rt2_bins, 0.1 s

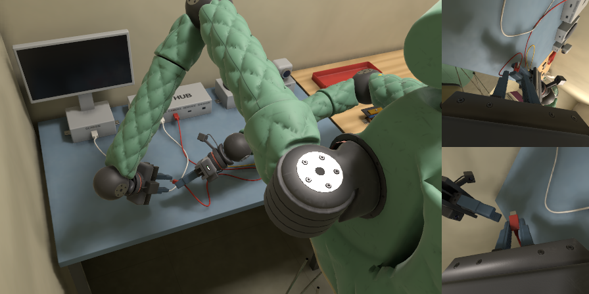R 526 331 98, 4 87 -49, 70 -37 -60, 17. L 514 379 129, 28 -75 -60, 44 -45 77, 28. Base. Camera -269 584 1042, 65 -32 -69, -39 -92 5

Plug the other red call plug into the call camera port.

0 136 128 128 121 123 123 255 118 137 130 135 123 121 190 128 128 128
